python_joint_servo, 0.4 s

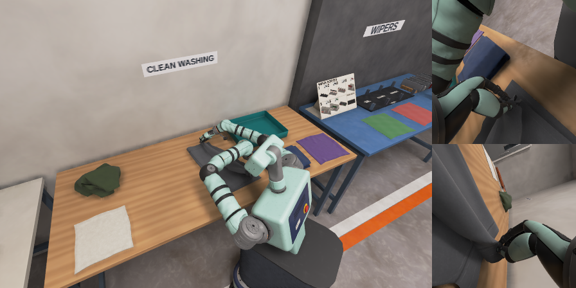R joints 74 55 -35 59 118 -56 -55, 764 -277 55, 51 9 -86, 39 86 32, 0, tips 14 39 102, 18 50 105, 4 48 104. L joints 125 10 -79 86 132 -75 2, 342 -200 75, 14 25 -96, 46 84 29, 0, tips 15 -37 103, 18 -49 106, 1 -44 104. Torso joints 116. Base. Camera -30 634 1064, 45 -61 -65, -81 -59 -2
right.servo_j([1.295, 0.962, -0.609, 1.023, 2.064, -0.982, -0.968])
right.gripper.move(0.000)
right.move_thumb(0.014, 0.039, 0.102)
right.move_index(0.018, 0.050, 0.105)
right.move_middle(0.004, 0.048, 0.104)
left.servo_j([2.183, 0.176, -1.385, 1.501, 2.299, -1.311, 0.034])
left.gripper.move(0.000)
left.move_thumb(0.015, -0.037, 0.103)
left.move_index(0.018, -0.049, 0.106)
left.move_middle(0.001, -0.044, 0.104)
torso.move(0.116)
base.move(0.000, 0.000, 0.000)

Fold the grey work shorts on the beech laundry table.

right.servo_j([1.258, 0.951, -0.578, 1.017, 2.084, -0.963, -1.017])
right.move_thumb(0.019, 0.069, 0.081)
right.move_index(0.016, 0.025, 0.091)
right.move_middle(0.004, 0.038, 0.098)
left.servo_j([2.161, 0.091, -1.421, 1.441, 2.264, -1.328, -0.005])
left.move_thumb(0.018, -0.070, 0.080)
left.move_index(0.016, -0.020, 0.089)
left.move_middle(0.005, -0.033, 0.098)
